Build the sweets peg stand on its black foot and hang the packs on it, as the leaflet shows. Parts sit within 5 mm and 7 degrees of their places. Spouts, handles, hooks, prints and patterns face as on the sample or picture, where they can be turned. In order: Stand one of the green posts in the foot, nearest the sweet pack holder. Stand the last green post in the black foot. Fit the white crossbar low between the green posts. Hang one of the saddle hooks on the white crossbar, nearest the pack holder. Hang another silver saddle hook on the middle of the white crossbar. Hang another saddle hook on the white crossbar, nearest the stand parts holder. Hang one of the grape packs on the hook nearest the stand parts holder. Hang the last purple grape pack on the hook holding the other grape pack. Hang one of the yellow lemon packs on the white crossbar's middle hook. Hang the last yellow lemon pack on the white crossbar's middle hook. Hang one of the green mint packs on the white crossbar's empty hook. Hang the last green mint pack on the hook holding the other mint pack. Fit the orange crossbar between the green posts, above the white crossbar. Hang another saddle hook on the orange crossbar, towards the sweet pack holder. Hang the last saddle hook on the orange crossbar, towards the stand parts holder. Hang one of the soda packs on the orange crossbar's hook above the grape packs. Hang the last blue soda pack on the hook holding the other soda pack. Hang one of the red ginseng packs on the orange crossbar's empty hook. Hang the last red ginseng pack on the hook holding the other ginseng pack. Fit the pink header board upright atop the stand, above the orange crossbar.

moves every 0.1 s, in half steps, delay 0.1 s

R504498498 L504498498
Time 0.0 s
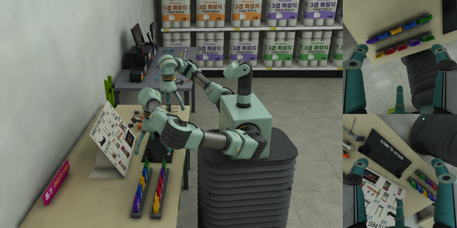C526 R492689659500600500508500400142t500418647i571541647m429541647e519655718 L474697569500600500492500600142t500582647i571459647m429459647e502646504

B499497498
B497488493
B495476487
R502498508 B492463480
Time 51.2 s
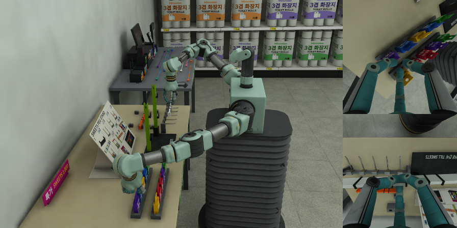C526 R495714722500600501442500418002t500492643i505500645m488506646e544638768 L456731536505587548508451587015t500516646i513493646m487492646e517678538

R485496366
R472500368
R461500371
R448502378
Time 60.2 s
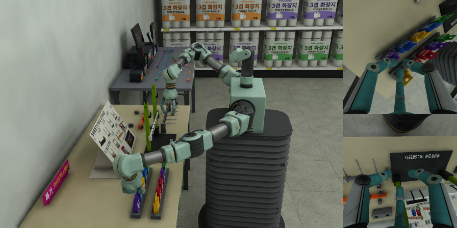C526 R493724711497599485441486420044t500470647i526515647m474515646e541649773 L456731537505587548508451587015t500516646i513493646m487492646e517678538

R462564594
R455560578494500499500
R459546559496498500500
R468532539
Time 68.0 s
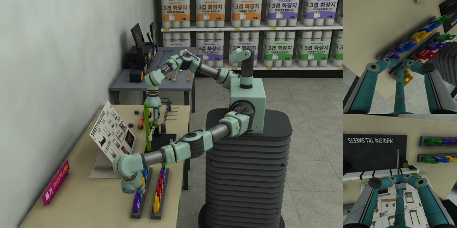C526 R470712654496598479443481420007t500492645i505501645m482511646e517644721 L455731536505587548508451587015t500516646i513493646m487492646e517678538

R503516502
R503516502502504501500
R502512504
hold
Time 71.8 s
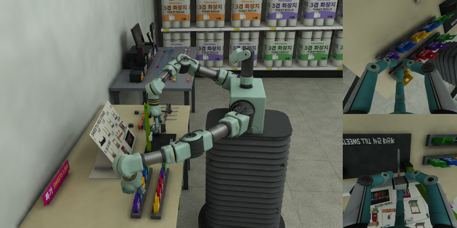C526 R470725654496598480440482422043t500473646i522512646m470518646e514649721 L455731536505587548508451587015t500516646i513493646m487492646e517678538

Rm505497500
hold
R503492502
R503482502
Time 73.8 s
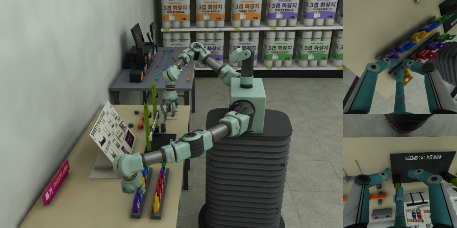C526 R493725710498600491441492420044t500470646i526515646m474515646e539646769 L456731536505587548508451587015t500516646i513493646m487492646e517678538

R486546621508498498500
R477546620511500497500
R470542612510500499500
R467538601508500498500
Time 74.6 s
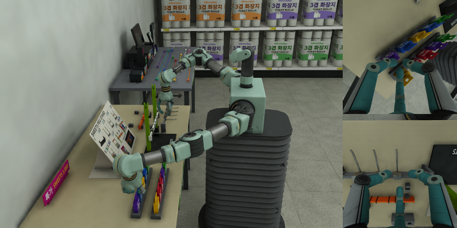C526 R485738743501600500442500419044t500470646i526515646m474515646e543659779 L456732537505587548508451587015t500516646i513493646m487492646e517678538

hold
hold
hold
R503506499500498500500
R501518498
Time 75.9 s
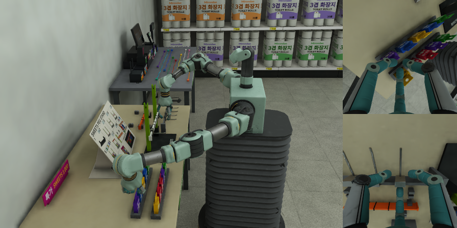C526 R485747744500600500443500418044t500470646i526515646m474515646e541665779 L456731537505587548508451587015t500516646i513493646m487492646e517678538

Rt500504500i497498500m503498500
Rt500505500i496498500m504498500
Rm504498500
Rt500505500i496498500m504498500
Rt500505500i496498500m504498500
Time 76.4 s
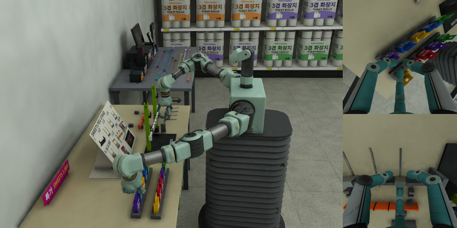C526 R485747744500600500443500418035t500475646i522513646m477513646e541665779 L456731536505587548508451587015t500516646i513493646m487492646e517678538

Rt500505500i496498500m504498500
Rt500505500i496498500m504498500
Rt500505500i496498500m499500500
Rt500505500i496498500m499500500
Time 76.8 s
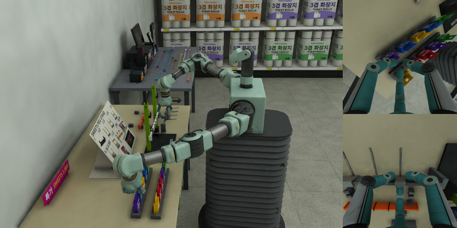C526 R485747744500600500443500418026t500481646i518510646m480512647e541665779 L456731536505587548508451587015t500516646i513493646m487492646e517678538

Rt500505500i496498500
Rt500505500i496497500
Rt500505500i496497500
Rt500505500i496497500
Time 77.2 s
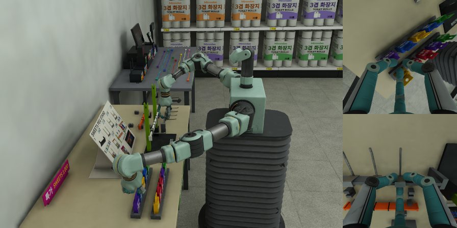C526 R485747744500600500443500418019t500487647i513508647m479512647e541665779 L456731536505587548508451587015t500516646i513493646m487492646e517678538

Rt500505500i496498500
Rt500499500i496498500
Ri495498500
Ri495497500
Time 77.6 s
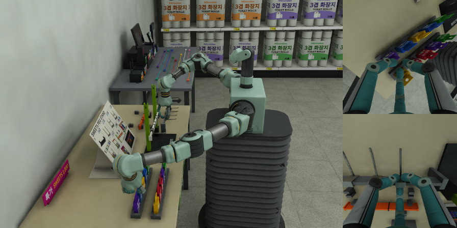C526 R485747744500600500443500418014t500490647i510505647m479512647e542665779 L456731536505587548508451587015t500516646i513493646m487492646e517678538

Ri495497500
Rt500510495i488493492m513493494
Rt500518490i480490484m522488488
Rt500514493i484492488m518490491
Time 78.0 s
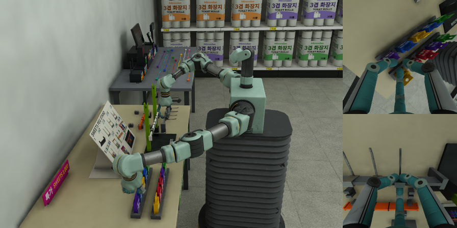C526 R485747744500600500443500418011t500490646i506502647m479511647e542665779 L456731536505587548508451587015t500516646i513493646m487492646e517678538

R502488501t500514492i482491486m521489489
R502476501t500516490i479489483m524487486
R503454499t500518489i477488481m525486485
R505440496
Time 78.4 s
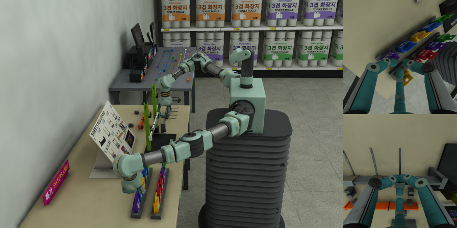C526 R485746744500600500443500418007t500493645i505502645m481511646e542663779 L456731537505587548508451587015t500516646i513493646m487492646e517678538

R510438478
R520448458
R529454426
R534454404501500503500
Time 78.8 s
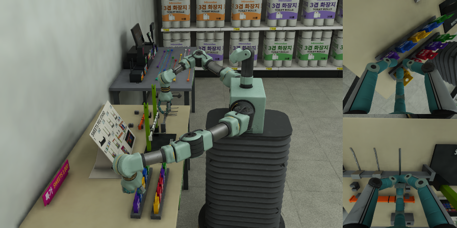C526 R486736739500600500443500418007t500493645i505502645m481511646e543657777 L456731537505587548508451587015t500516646i513493646m487492646e517678538

R533448387
R529444383
R520440382
R512440382
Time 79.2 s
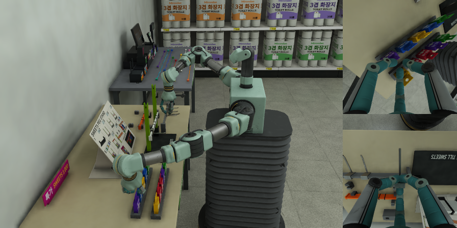C526 R491728721499600501443500418007t500493645i505502645m481511646e538648769 L456731536505587548508451587015t500516646i513493646m487492646e517678538

R500440384
R489440383
R472444385499502502500e453456397
R459450386e452466391
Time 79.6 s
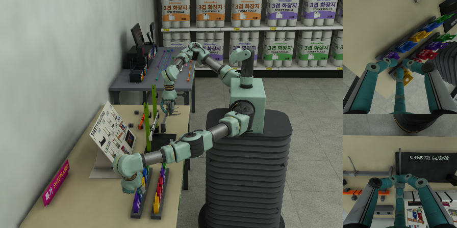C526 R491719702499600501443500418007t500493645i505502645m481511646e531639754 L456732536505587548508451587015t500516646i513493646m487492646e517678538

R443458391e449482388
R432468398e448500389
R426480411
R429490427
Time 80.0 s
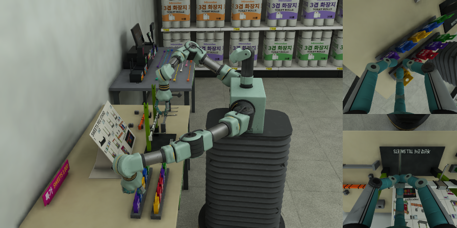C526 R482712683499600501442500418007t500493645i505502645m481511646e524636735 L456732536505587548508451587015t500516646i513493646m487492646e517678538

R444498449t500518488i476487479m527485483
R461500468t500517490i478488482m525486485
R480500486
hold
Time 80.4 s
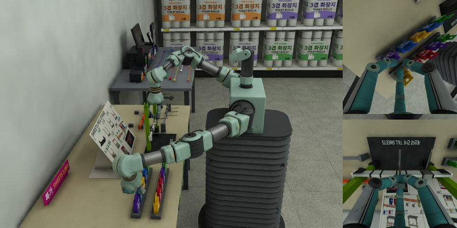C526 R472712674499600501442500418007t500493645i505502645m481511646e519640726 L455732536505587548508451587015t500516646i513493646m487492646e517678537

hold
R503496502499500502500t500517489
hold
hold
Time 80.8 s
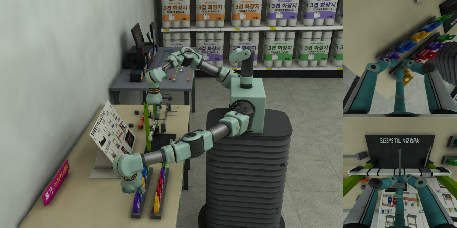C526 R472712674498600500442499418007t500493645i505502645m481511646e519640726 L456731536505587548508451587015t500516646i513493646m487492646e517678538

hold
R503502502
R503506502
R502512504
R502512504
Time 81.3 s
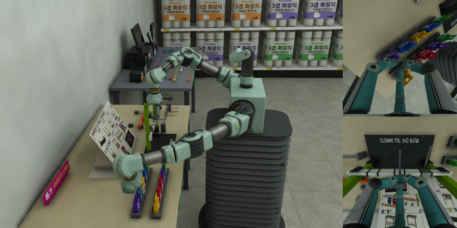C526 R472713674498600500442499418007t500493645i505502645m481511646e519640726 L456731536505587548508451587015t500516646i513493646m487492646e517678538

hold
hold
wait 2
R503504502
R506510501
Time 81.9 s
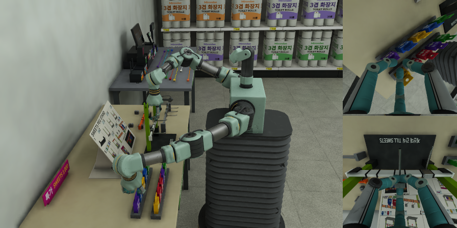C526 R472714674498600500442499418007t500493645i505502645m481511646e519641727 L455731536505587548508451587015t500516646i513493646m487492646e517678538

R506516501
R503518502
R502516501
R502514501
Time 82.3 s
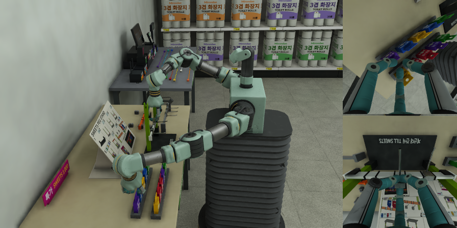C526 R472717674498600500442499418007t500493645i505502645m481511646e518643727 L455731536505587548508451587015t500516646i513493646m487492646e517678538

R503510502
hold
hold
hold
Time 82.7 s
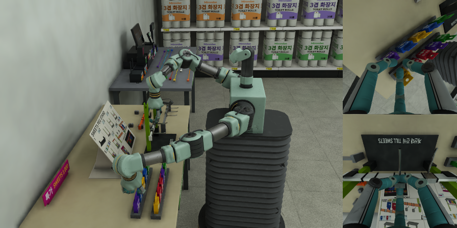C526 R472719674498600500442499418007t500493645i505502645m481511646e518644727 L455731536505587548508451587015t500516646i513493646m487492646e517678538

hold
R502502501
R502508501
R502516501
R503520502
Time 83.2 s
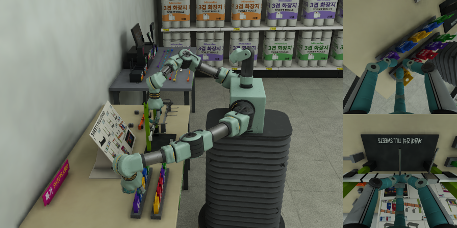C526 R472721674498600500442499418007t500493645i505502645m481511646e517645727 L456731536505587548508451587015t500516646i513493646m487492646e517678538

R503520502
R503518502
hold
hold
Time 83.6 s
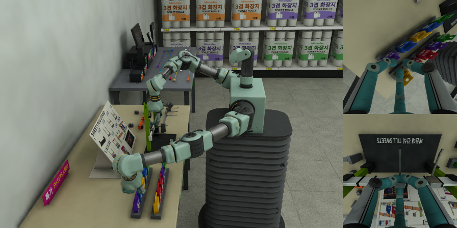C526 R472724674498600500442499418007t500493645i505502645m481511646e516646727 L455731536505587548508451587015t500516646i513493646m487492646e517678538

Rt500519487i475486478m528484482
Rt500522485i472485474m531482479
Rt500524483i470483470m534481475
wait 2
Rt500513492i483491487m519489490
Rt500500501i499500500m500500501
Rt500499500i501501500m499501500
Rt500497500i502501500m498501500
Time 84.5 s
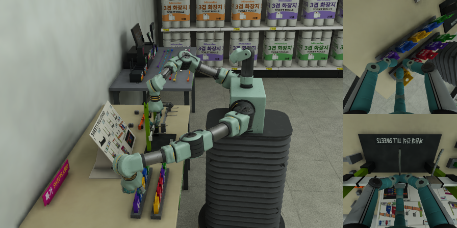C526 R472724674498600500442499418010t500492646i506503646m479512647e516646727 L456731536505587548508451587015t500516646i513493646m487492646e517678538

Rt500497499i503501499m498501499
Rt500490500i510506500m494503500
Rt500481501i520512500m486508500
Ri517511501m489506500
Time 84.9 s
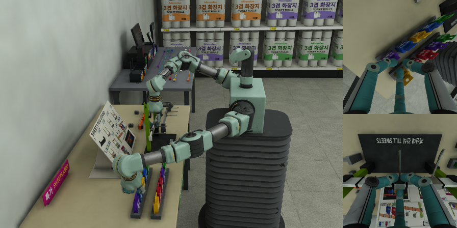C526 R472724674498600500442499418029t500481645i515508646m473515646e516647727 L455731536505587548508451587015t500516646i513493646m487492646e517678538

Rt500489501i511507501m495503500
Rm502499501
Rm505497500
Rm506497500
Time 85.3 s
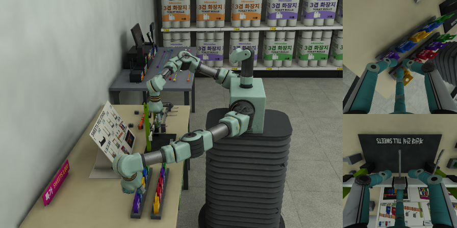C526 R472724674498600500442499418048t500471646i526515646m468518647e516647727 L456731536505587548508451587015t500516646i513493646m487492646e517678538

R503490502
R503480502
R509466508
R520456521
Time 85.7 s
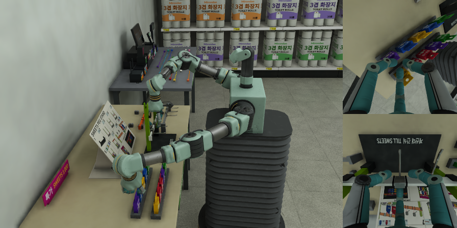C526 R472722674498600500442499418044t500470646i526515646m473515646e517645728 L455731536505587548508451587015t500516646i513493646m487492646e517678538

R541454542503500499500
R564458565506500497500e540454551
R580474585509500496500e547456566
R585492600511500497500
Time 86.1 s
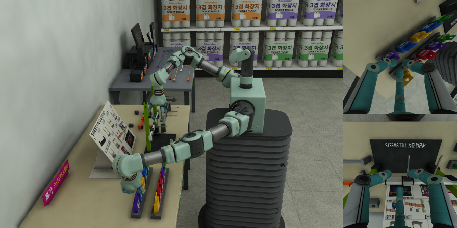C526 R480715683499600503442502418044t500470646i526515646m474515646e523638736 L455731536505587549508451587015t500516646i513493646m487492646e517678538

R578512609511500497500
R567528617511500497500
R552540622509500496500
R536546625508502498500
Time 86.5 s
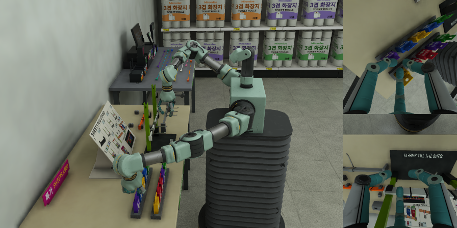C526 R491719702500600509442507419044t500470646i526515646m474515646e531637751 L456731536505587549508451587015t500516646i513493646m487492646e517678538

R524550627508502498500
R511552629510500499500
R499550629510500499500
R490548630510500499500
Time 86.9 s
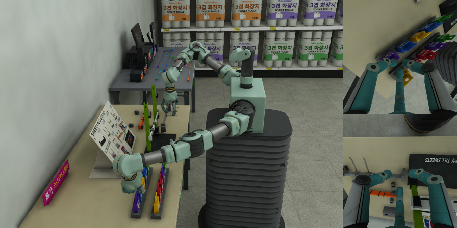C526 R494728723501599514442511419044t500470646i526515646m474515646e537644765 L456731537505587548508451587015t500516646i513493646m487492646e517678538

R482544631508500498500e526568563
R480542631508500498500e524570558
R476538625507500500500
R474532617507500500500
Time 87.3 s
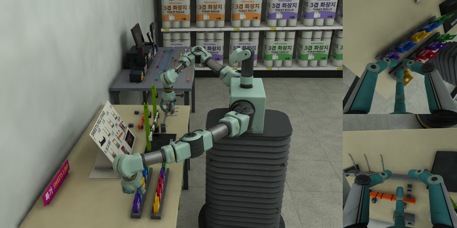C526 R490735745502598518442516420044t500470646i526515646m474515646e542654775 L456731537505587548508451587015t500516646i513493646m487492646e517678538

R477524595
R483516569504500500500
R489508542
hold
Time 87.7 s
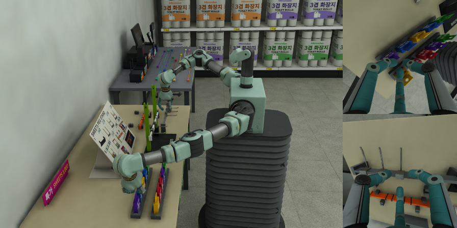C526 R486739758502598520442518420044t500470646i526515646m474515646e544659779 L456731537505587548508451587015t500516646i513493646m487492646e517678538

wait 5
R503498499
hold
hold
R504506498
